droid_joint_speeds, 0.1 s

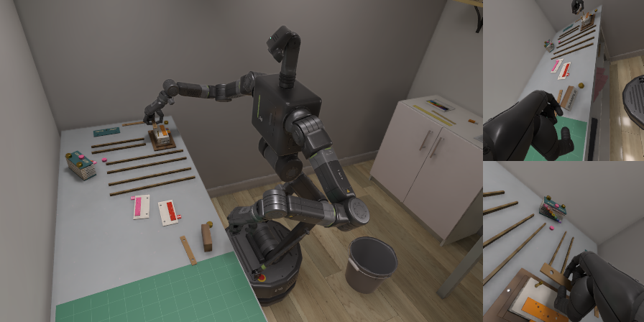R joints 14 57 -1 97 53 -69 9, 474 -468 926, 1 0 -100, 100 -3 1, 6, tips 18 32 106, 18 62 108, 6 44 67, -10 41 59, -22 40 54. L joints -13 59 27 117 89 -83 -35, 328 380 966, 0 0 -100, -64 77 0, 13, tips 17 -27 106, 17 -67 108, 6 -43 74, -10 -40 66, -21 -39 60. Torso joints 335. Base. Camera 653 1018 1811, -34 -72 -61, -92 39 6

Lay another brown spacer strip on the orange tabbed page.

[-0.21, 0.01, 0.09, 0.03, 0.07, 0.12, -0.12, 0.97, 0.000, 0.000, 0.000, 0.000, 0.000, 0.000, 0.000, 0.000, 0.000, 0.000, 0.000, 0.000, 0.000, 0.000, 0.000, -0.01, 0.00, 0.01, 0.01, 0.00, 0.00, 0.00, 0.86, 0.000, 0.000, 0.000, 0.000, 0.000, 0.000, 0.000, 0.000, 0.000, 0.000, 0.000, 0.000, 0.000, 0.000, 0.000, 0.000, 0.000, 0.000, 0.00]
